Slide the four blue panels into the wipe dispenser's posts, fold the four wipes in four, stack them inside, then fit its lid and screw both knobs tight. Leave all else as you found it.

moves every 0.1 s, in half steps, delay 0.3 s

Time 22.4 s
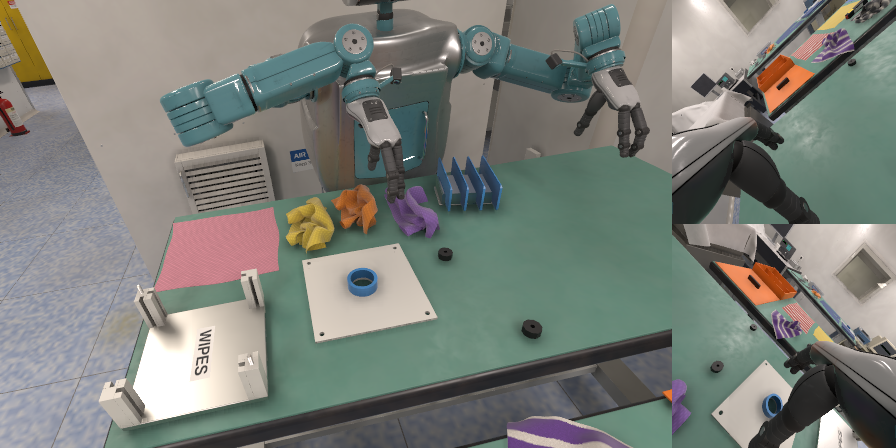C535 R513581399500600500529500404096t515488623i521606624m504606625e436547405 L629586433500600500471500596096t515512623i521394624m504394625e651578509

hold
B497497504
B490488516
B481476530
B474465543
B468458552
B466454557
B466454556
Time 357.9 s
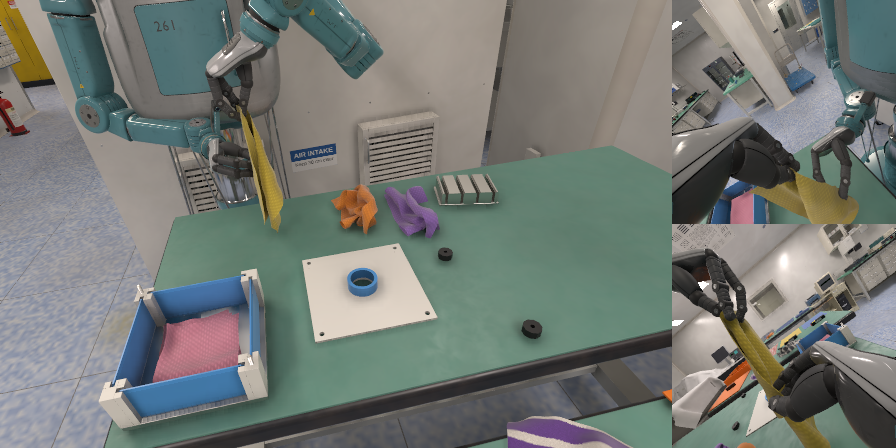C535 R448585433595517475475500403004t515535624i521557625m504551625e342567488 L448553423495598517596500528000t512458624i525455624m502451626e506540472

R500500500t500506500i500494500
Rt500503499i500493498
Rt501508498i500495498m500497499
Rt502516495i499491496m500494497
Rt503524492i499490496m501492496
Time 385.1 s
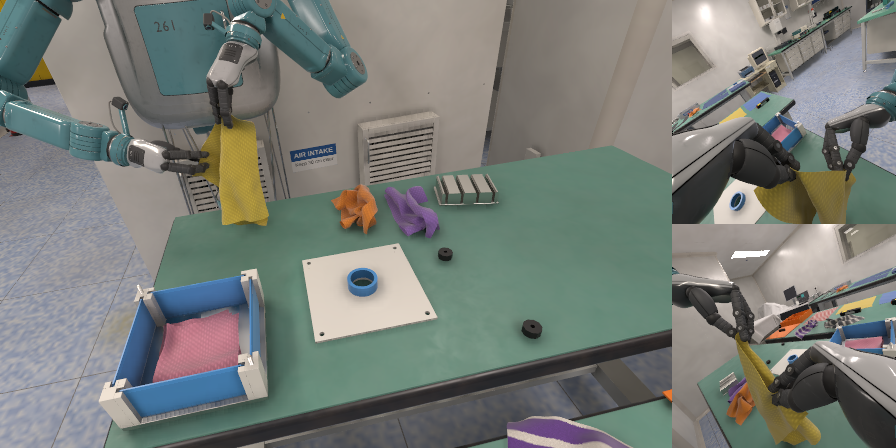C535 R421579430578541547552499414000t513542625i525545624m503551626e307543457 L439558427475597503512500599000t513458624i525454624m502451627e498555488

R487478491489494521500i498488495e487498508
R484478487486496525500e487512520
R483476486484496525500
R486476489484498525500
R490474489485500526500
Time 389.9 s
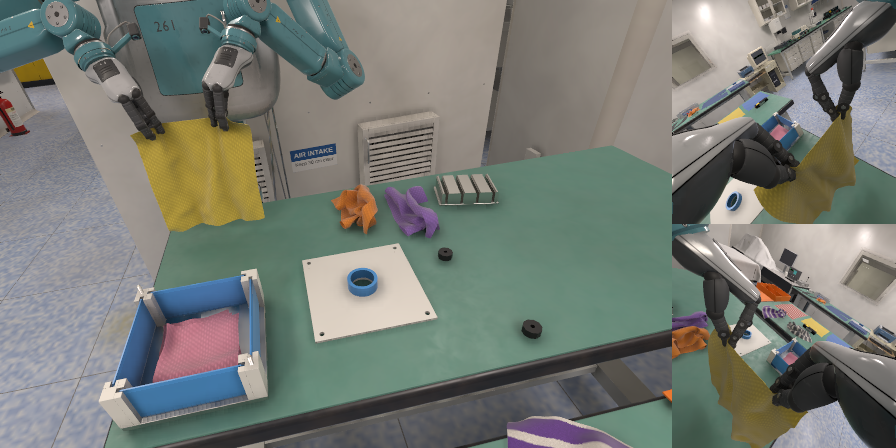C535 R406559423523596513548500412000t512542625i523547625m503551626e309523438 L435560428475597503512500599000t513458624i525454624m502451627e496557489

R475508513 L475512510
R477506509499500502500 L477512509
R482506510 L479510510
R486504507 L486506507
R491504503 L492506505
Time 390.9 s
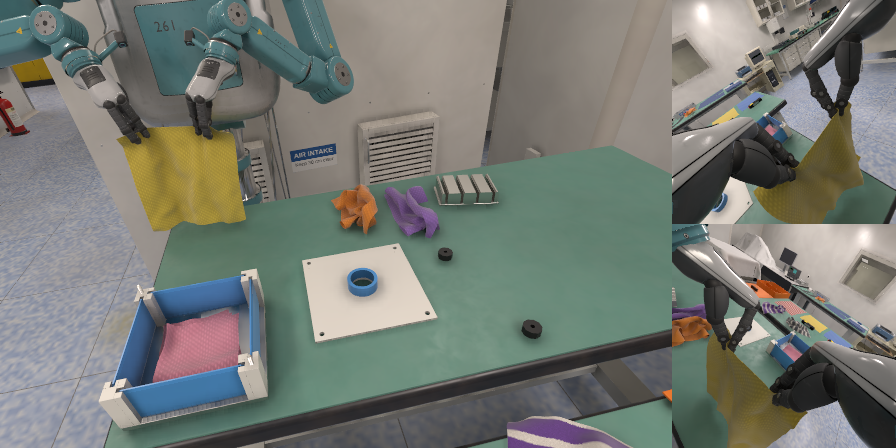C535 R396562427522597512548500412000t512542625i523547625m503551626e299521445 L425565433475597503512500599000t513458624i525454624m502451627e489560491

R500502500 L498502499
R499506497 L499506497
R502512494 L502512494
R502516489 L502516489
R503518485 L504518483
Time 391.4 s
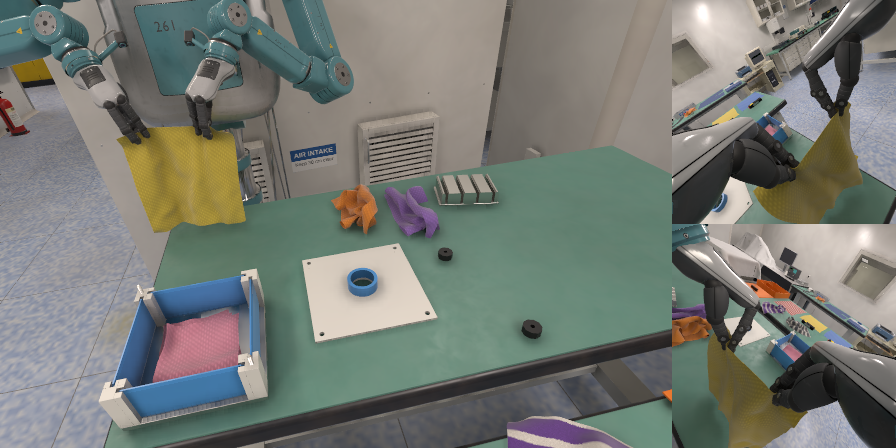C535 R396562427522597512548500412000t512542625i523547625m503551626e299521445 L425565433475597503512500599000t513458624i525454624m502451627e489560491

R504518479499500502500 L502518478501500498500
R506518476498500503500 L505518474499500497500
R506516473495500504500 L504516472498500496500
R505518470 L507520471496500495500
R505522470494502501500 L505522470493500496500
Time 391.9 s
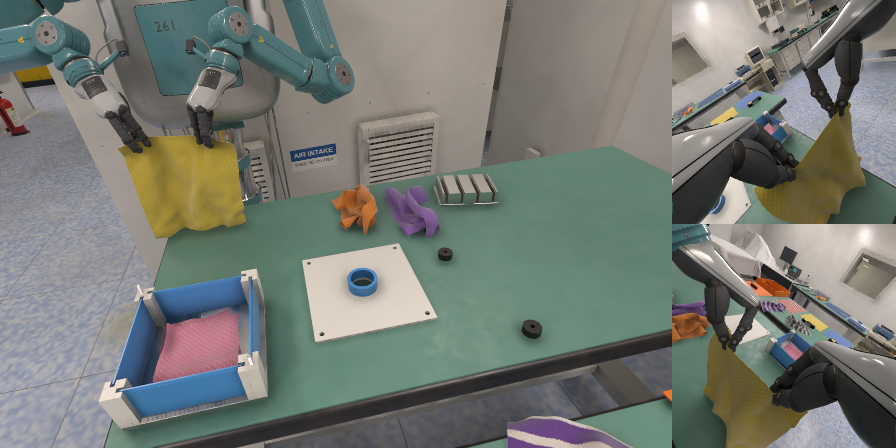C535 R396566424522597512548500412000t512542625i523547625m503551626e300522445 L426569429475597503512500599000t513458624i525454624m502451627e490560491

R507526471492502502500 L505524470493498496500
R507526471490502501500 L505526470492498497500
R505526470490502501500 L505526470492498497500
R505526470491500499500 L507528471492498497500
R507528471493500500500 L505528470492498497500
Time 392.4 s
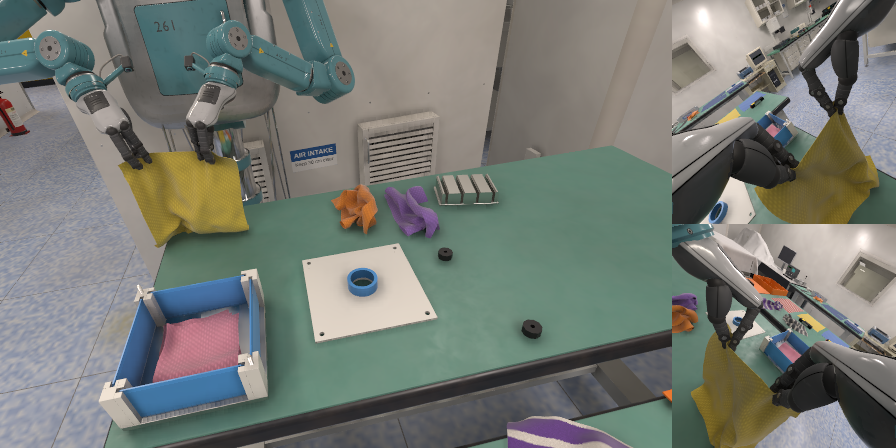C535 R398572416520598508548497412000t512542625i523547625m503551626e303525443 L427575421479598500512503599000t513458624i525454624m502451627e490560490

R507528471492502502500 L504528472492500495500
R507530471490502501500e514510497 L504528472492500495500
R506530473490502501500e511510498 L506530473492498497500
R505530474492500502500 L505532474492498497500
R505530474492500502500 L505532474492500497500
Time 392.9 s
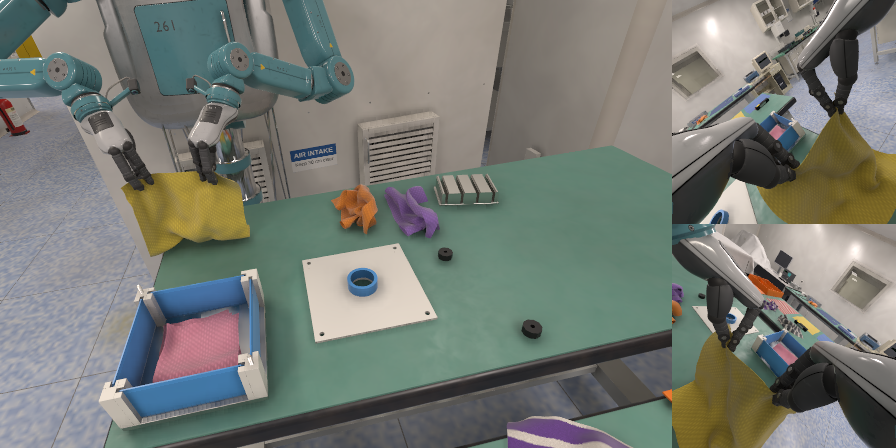C535 R400579408519598500547491412000t512542625i523547625m503551626e307529443 L428582413482598493511509599000t513458624i525454624m502451627e490560490

R506530473493502500500 L505530474492500497500
R506532473493502500500 L506530473493498496500
R505530474490502501500 L505530474493498496500
R505526477 L504526476492498497500
R504520483494500501500 L502520482494500498500
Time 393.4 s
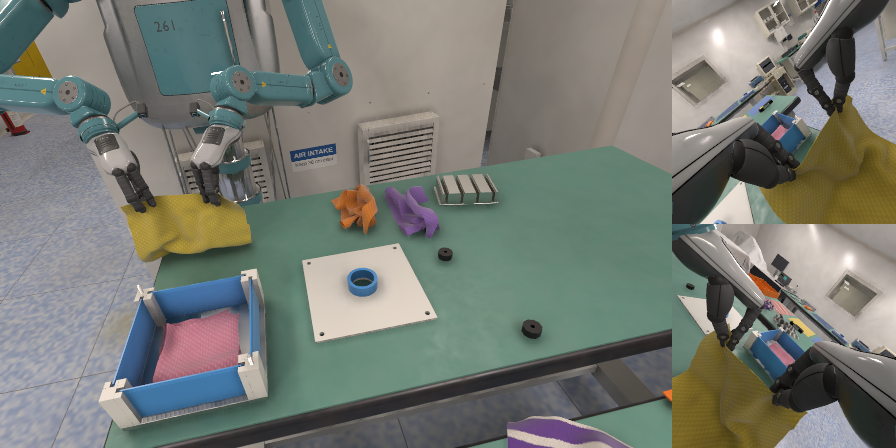C535 R401587400518598492546485413000t512542625i523547625m503551626e310532443 L430590406485598486511516598000t513458624i525454624m502451627e489560490

R503514488496500500500 L502514489497500498500
L502506494
hold
hold
hold
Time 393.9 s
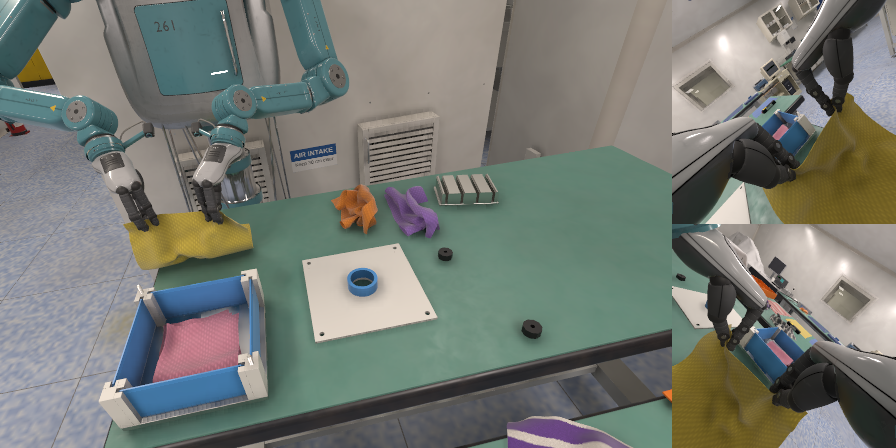C535 R402594395518598487546480413000t512542625i523547625m503551626e314536444 L431596400488598481511520597000t513458624i525454624m502451627e486560489

hold
hold
R498504503497500501500 L500506504498500499500
R497510508494500501500 L499512509494500498500
R496520514491500499500 L497520515489500498500
R494526520488502497500 L494526520488498497500
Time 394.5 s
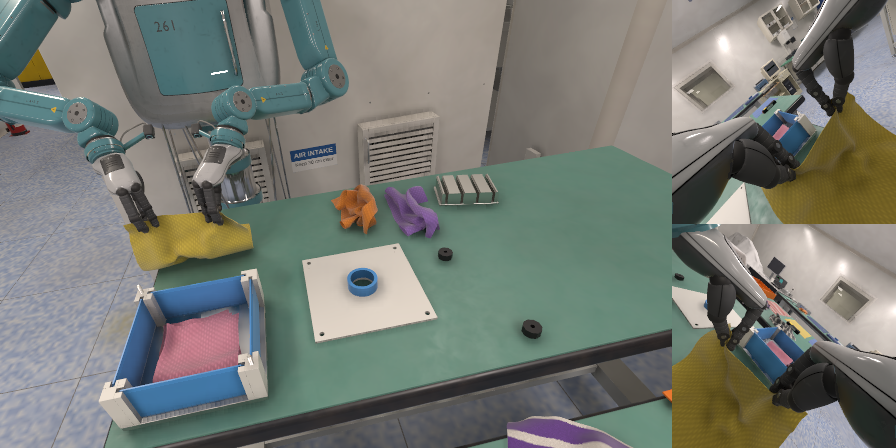C535 R402594395518597486546479413000t512542625i523547625m503551626e314536444 L431596400489597481511520597000t513458624i525454624m502451627e486560489

R493530526487502499500 L494530524488498497500
R492530528487500499500 L493530526488498497500
R490530530487500499500 L493530529488500497500
R489528531488500500500 L489526531488500497500
R491524532488500500500e493516529 L488524533489500495500
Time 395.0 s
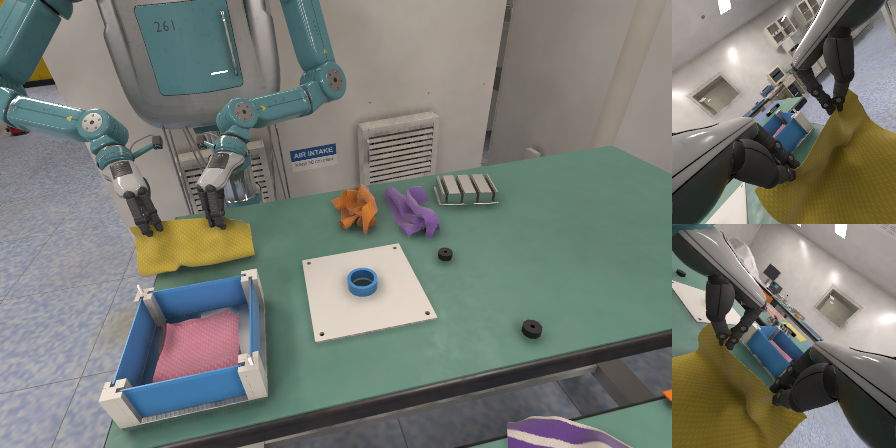C535 R401600399519595477545471415000t512542625i523547625m503551626e312541450 L430602404491595471510529595000t513458624i525454624m502451627e485563496

R491524532488500500500 L490524534491500496500
R490524534491502499500 L491524532492500497500
R490524534491502499500 L491522532492498497500
R491522532491500499500 L490520530491498499500e488504533
R490522530494500498500 L490518530493500500500e492502531
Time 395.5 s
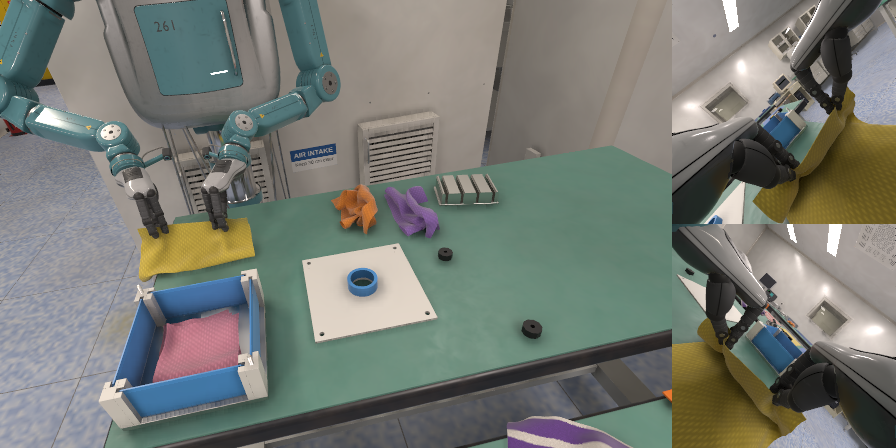C535 R398607407519592467545462419000t512542625i523547625m503551626e310547459 L427609413494592462511538592000t513458624i525454624m502451626e481566508

R492522528497500498500 L490518530494500501500
R490522530497500498500 L490516530494500501500
R490520530495500497500 L490516530496500500500
R491518525495500497500 L493516526496500500500
R494514517 L494512520496500500500
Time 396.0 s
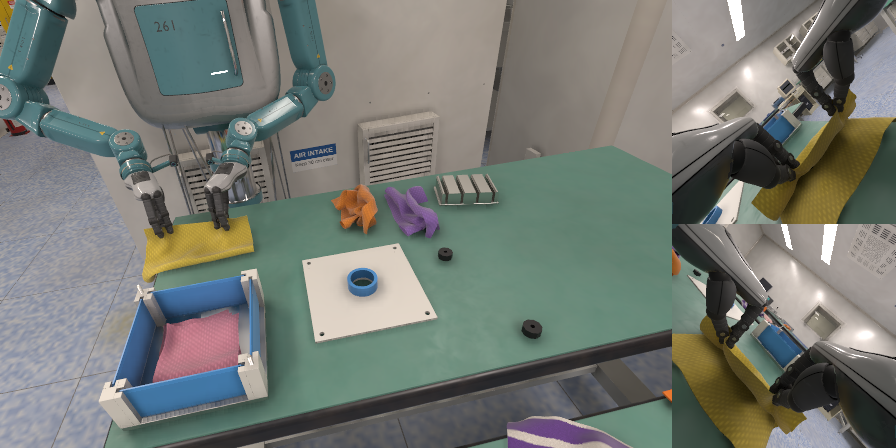C535 R396612415521590462543456421000t512542625i523547625m503551626e309550467 L425614420494590456511544589000t513458624i525454624m502451626e477567517

R497510512497500501500 L497506512
R498506506 L498504506
R498502503500500500500
L500500500
hold
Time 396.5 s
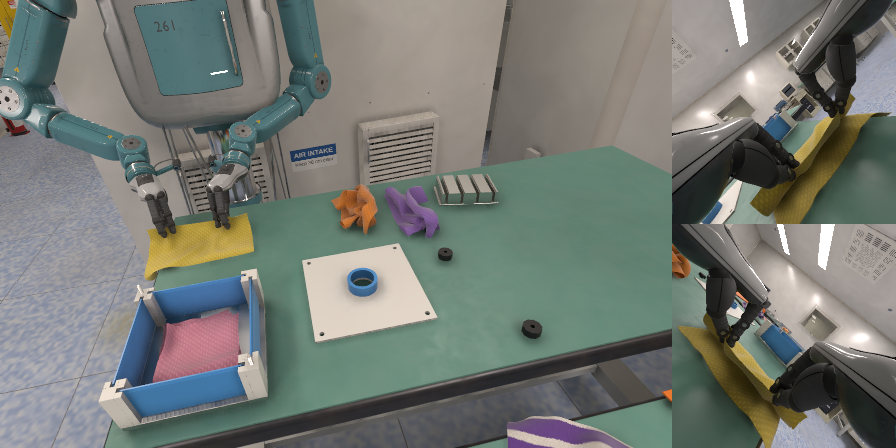C535 R394616420522588459543453423000t512542625i523547625m503551626e308552472 L423617425494588453511547588000t513458624i525454624m502451626e474567523

hold
hold
R499502502497500498500 L501502503494500501500
R497506505492500495500 L497504508489500502500
R493510510487500491500 L493506515484500502500e498498511
R491512511484500492500 L490506515482500502500e510498499
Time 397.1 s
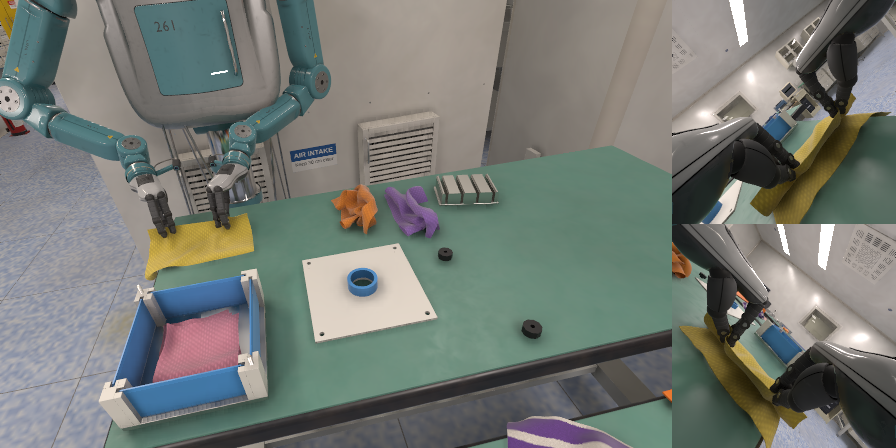C535 R394616420522588459543453423000t512542625i523547625m503551626e308552473 L423617426494588453511547587000t513458624i525454624m502451626e474567523

R491514511482500491500 L492508512482500502500
R493514510485500490500 L493510510483500504500
R495510508488500492500 L493508507486500503500
R496506507492500497500 L495506504490500501500
R498504503497500498500
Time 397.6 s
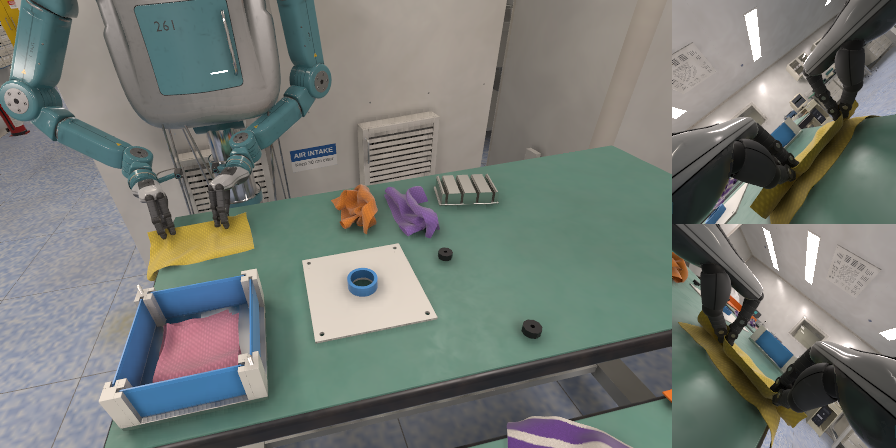C535 R392618422529580448539440430000t512542625i523547624m503551626e309554477 L422618428493580441510560580000t513458624i525454624m502452626e475567525

L499502502
hold
hold
hold
R500498500t505519492i497490495 L500498500t504481493i495509496m502507496
R500496500499500502500t504509496i498498499m501499498 Lt503492496i496500499m501499498
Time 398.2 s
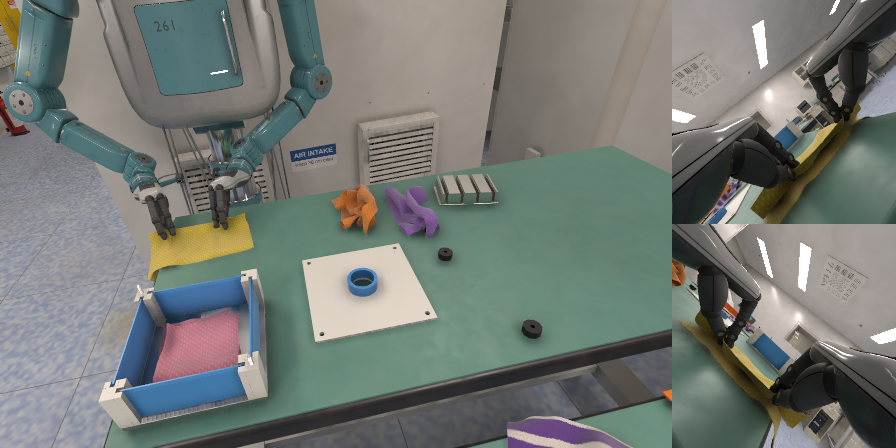C535 R391619423531577444537436433000t512542625i523546624m503551626e310555478 L421619429492577436510564576000t513458624i525454624m502452626e475567523

R499496502t503493499i498511501m501511499 L500496500t503507499i497489501m501489499
R499496502t502485500i498518502m501512500 L500496500t502516500i498480501m501486499
R500496500t503483500i498520500m501515499 L499496502t504517501i500480500m501483500
R499496502m500509500 L499494502i499485500m501489500
R500496504t500495501i499506500 L501494503t500504500i499495500m501495500
R500496504t500499500i500501500 L500496504
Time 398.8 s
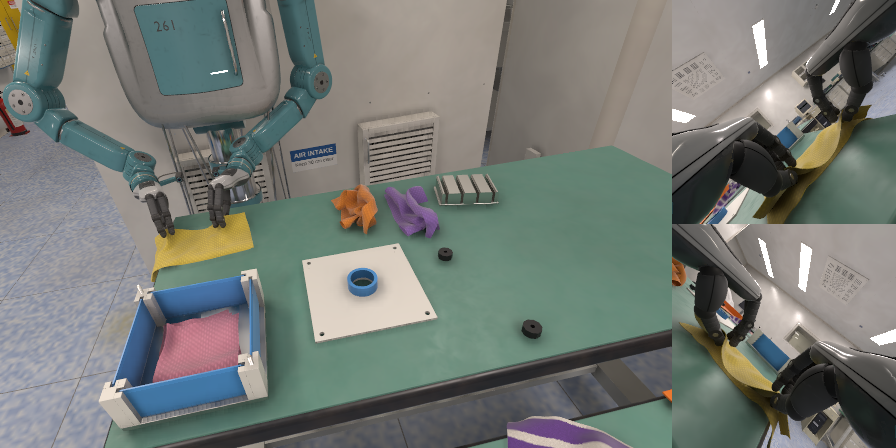C535 R391619423531577444537436433011t515533624i522559626m504561626e310555479 L421619429492577436509564576011t515467624i522441625m503440625e475567524

R498494506t500501500 L497496508
R498494511 L498496511
R496494517 L499494516
R494494520 L501494520
R492492523 L503492525
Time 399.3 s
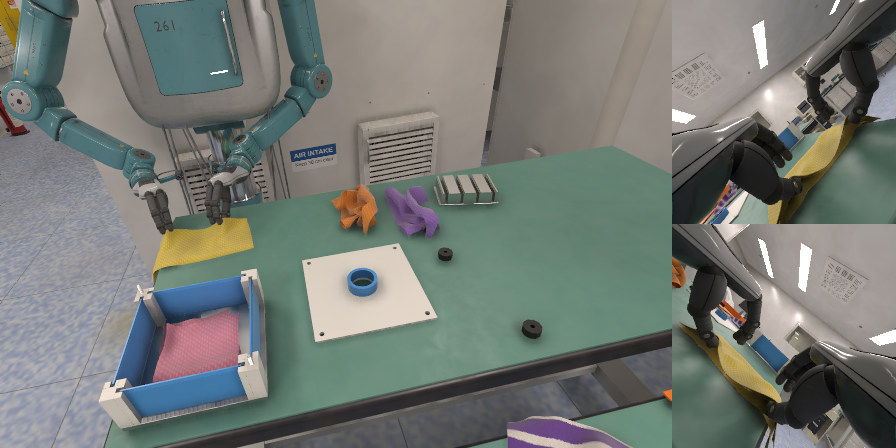C535 R391617425531577443537436433027t515526624i521568625m504568625e309554479 L420617430492577436509564576027t515474624i521432625m504432625e475567525

R491492525 L503490528
R490488530 L503488533
R490486534e483490508 L503486535
R487482535 L504482538
R487480535 L506480539
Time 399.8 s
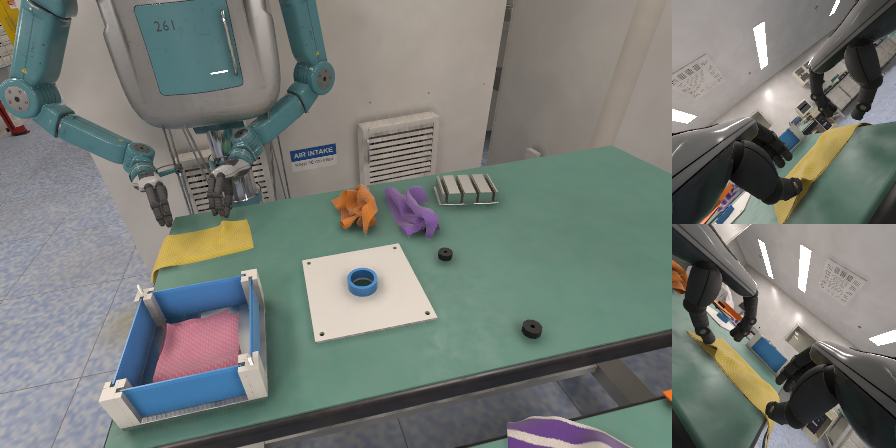C535 R389615431531577444537436433026t515526624i521568625m504568625e306553482 L421615437492577436510564576026t515474624i521432625m504432625e477566530

R489482536 L505482537
R490486530 L504486531
R494492517 L502492518
hold
hold
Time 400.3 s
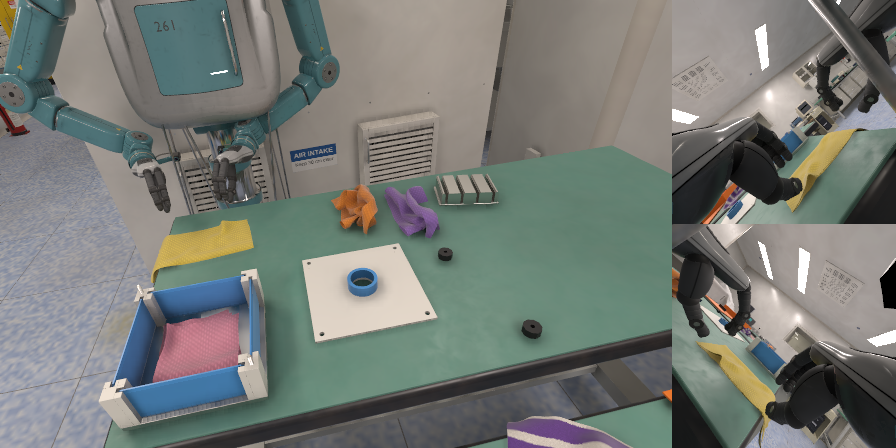C535 R386610440531577444537436433026t515526624i521568625m504568625e301550485 L422611447492577436510564576026t515474624i521432625m504432625e481563538

hold
R498498496502498501500t500494500i500506500m500506500 L503496499502502501500t500506500i500494500m500494500
R495494492505496503500t500488500i500512500m500512500 L509490497504504500500t500511500i500489500m500489500
R491490485510494507500t500486500i500513500m500513500 L519484493508506498500t500516500i500484500m500484500e512490518
R488486478515492510500 L527478491512508496500t500513500i500487500m500487500e517488518
R482482472517488514500t500495500 L534468488515510495500e532488509
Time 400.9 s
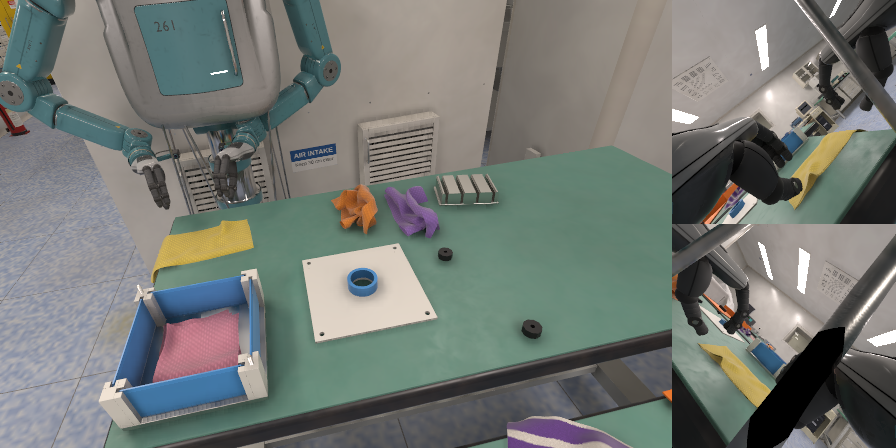C535 R385610441531577444538436433028t515525624i521569625m504569625e300549486 L422610448492577437510564576028t515475624i521431625m504431625e482562540

R482480469521486516500 L539464484517512496500
R483478468522486514500 L540462483518512498500
R483478468522486514500 L540462486519514496500
R482478469522484514500 L539464487519514496500
R482480472520484513500 L536466488518512495500
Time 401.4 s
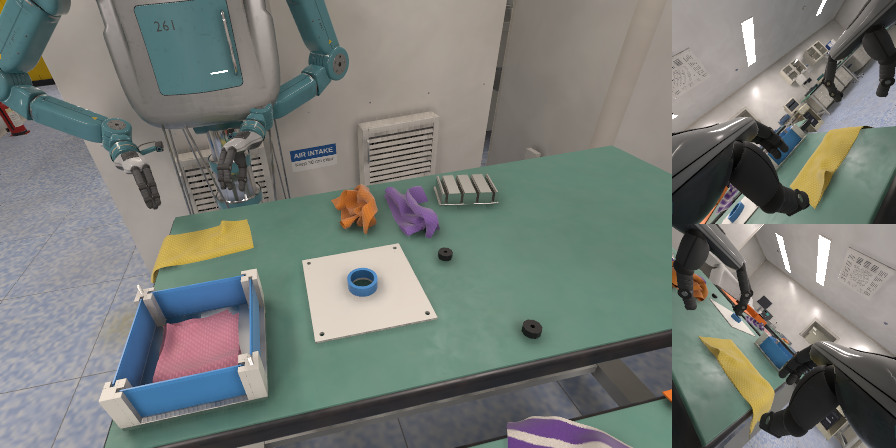C535 R382606436527587458550450429055t515512624i521581625m504582625e293541479 L430603446489584447518555582061t515491624i521415625m504415625e490559542

R484484473515482507500 L534470488517512496500
R487490475511480502500 L533472490514512497500
R492496476504478498500 L529476492512510496500
R495500478500474493500 L526480493509510497500
R496502481498472489500 L524482492508510495500
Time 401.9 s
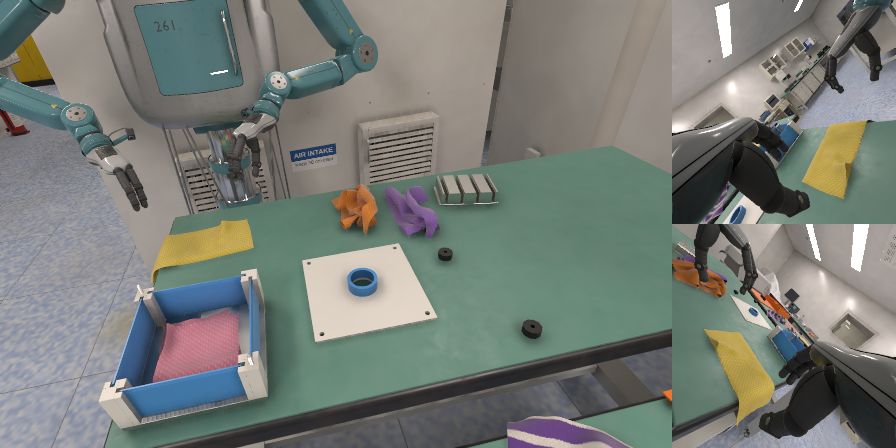C535 R377601428521595477565469430055t515511624i521581625m504582625e288529469 L440594443488592462530540587062t515492624i521415625m504414625e510553528

R496502481496474488500 L524482492508510495500
R498504482496474488500 L523482494508510495500
R498504482496472488500 L523482494508510495500
R498504482496472488500 L523482494508510495500
R498504482496474488500e517536514 L524484492507510497500
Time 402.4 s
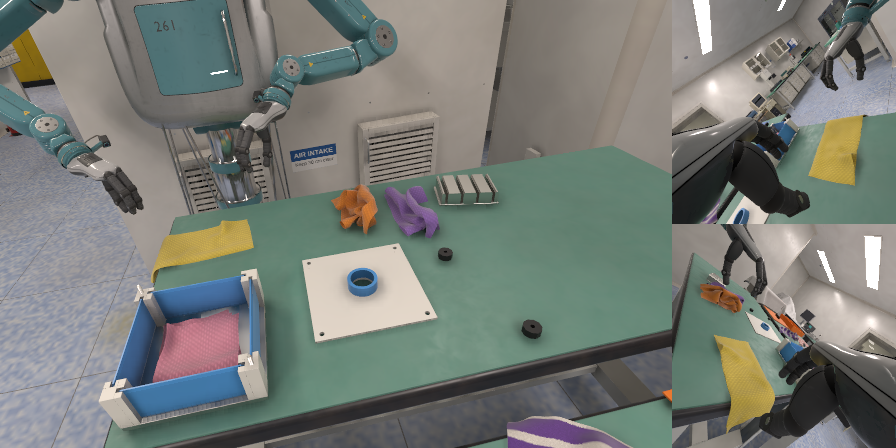C535 R376601423532593483577464447055t515511624i521581625m504582625e287526467 L447589441488595471539531587062t515492624i521415625m504414625e521545519

R498504482496474488500e520534506 L524482492507510497500
R496504483496472488500 L523482494508510495500
R497502479496472488500 L522482492508510495500
R497504479496474488500 L522484492509510497500
R499504480496474488500 L523482494509510497500
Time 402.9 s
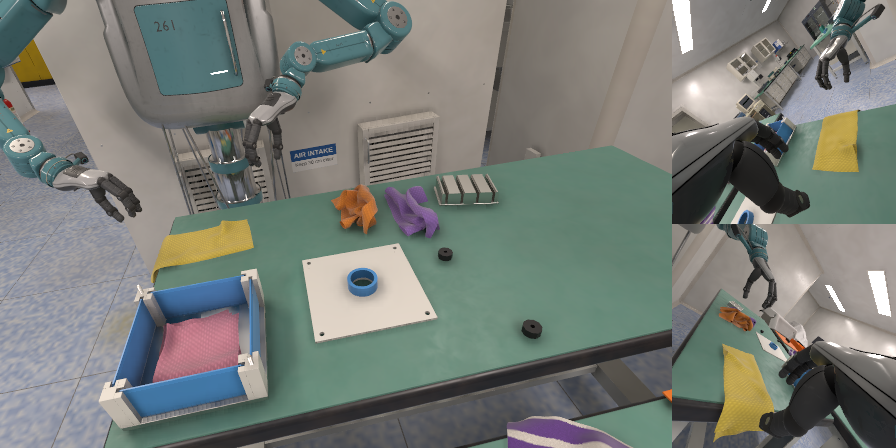C535 R376602418545589489583454469055t515511624i521581625m504582625e290533471 L453584440489597479548524584062t515492624i521415625m504414625e529536513

R500504481496472488500 L524482492507510497500
R499502480496472488500 L523482494507510497500
R498504482496472488500 L523484494508508495500
R499502483497476491500 L522486492508508495500
R500502486498480492500 L518488495505508496500
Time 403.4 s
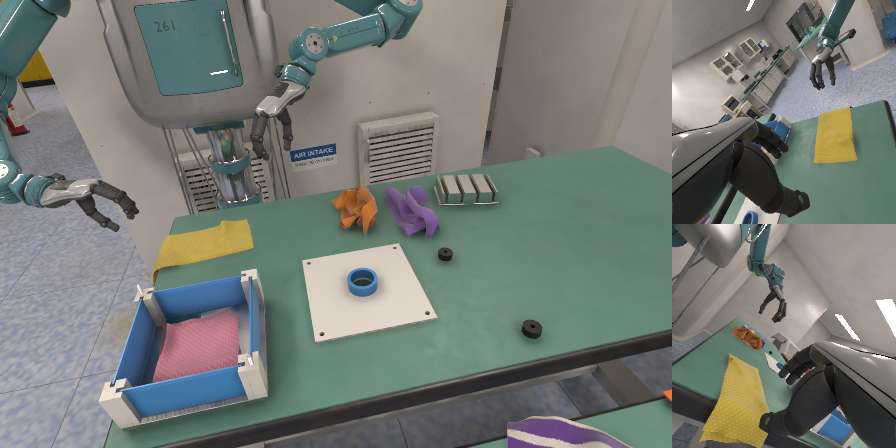C535 R376602413557582499582443492055t515511624i521581625m504582625e298540464 L459579438491599487557516581062t515492624i521415625m504414625e534527508

R499502490499486494500 L514490497504506498500
R500502493498490496500 L508494498
hold
R501500498500498500500
hold
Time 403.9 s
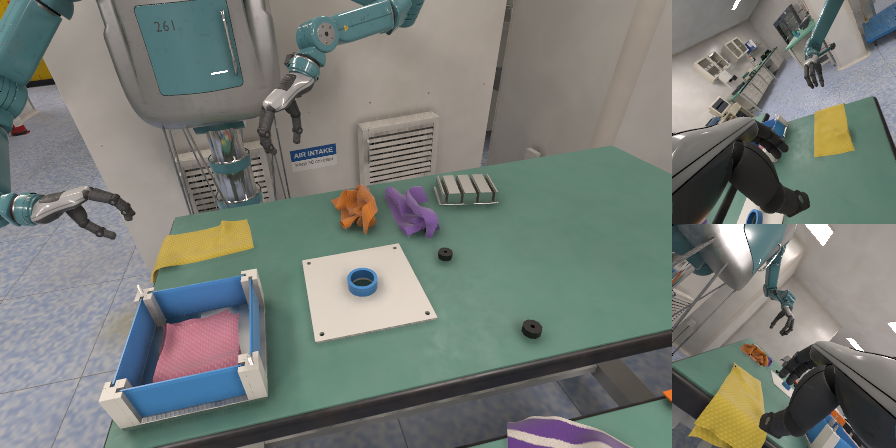C535 R376603410563577509576436509055t515511624i521581625m504582625e309543455 L464576437494600492563510577062t515492624i521415625m504414625e537521506

hold
R500506500 L500504500
R500518500e498516499 L500518500e500522500
R500536500e494534498 L500536500e499544502
R500550500e495546497 L500550500e498560503
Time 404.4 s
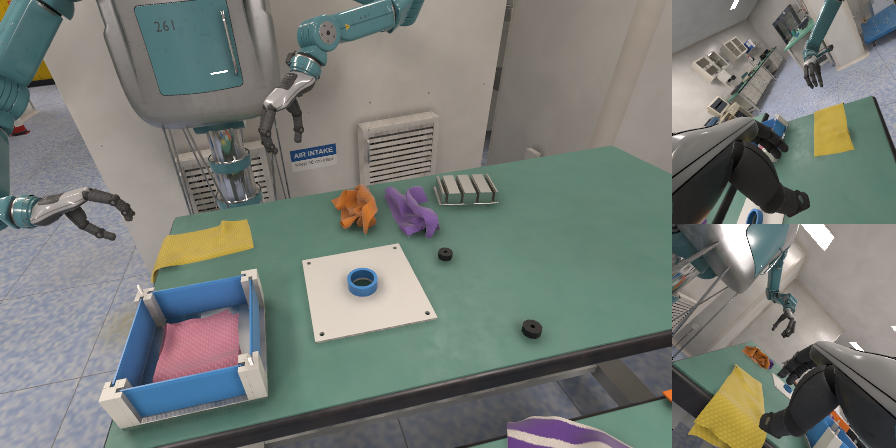C535 R376603409564576510576435512055t515511624i521581625m504582625e311544454 L465576437494600493563509577062t515492624i521415625m504414625e537521506

R498554499e500548496 L501554498e495560504
R500550500e499544497 L500550500e496556502
R500544500e495542497 L500542500e499550502
R500536500e487538499 L500534500e500548500
R500522500e483528501 L500522500e502538501
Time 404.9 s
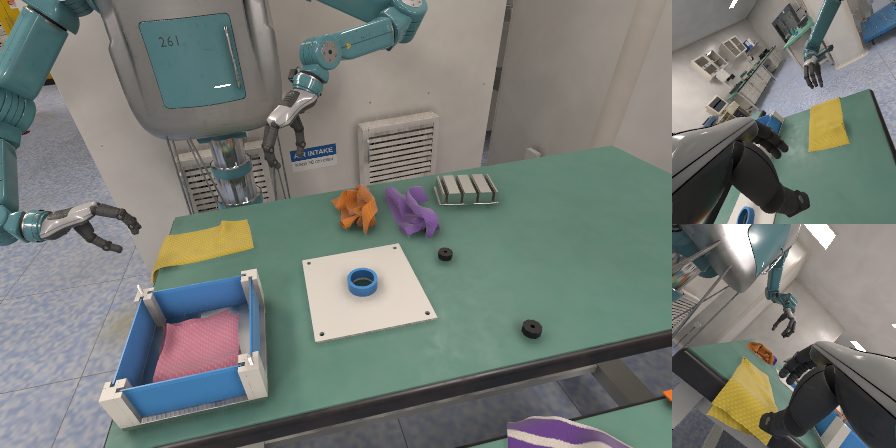C535 R375613409564576510576436512055t515511624i521581625m504582625e311552453 L465585437494600493563509577062t515492624i521415625m504414625e536532507

R500506500 Le500520500
hold
hold
hold
L500502500
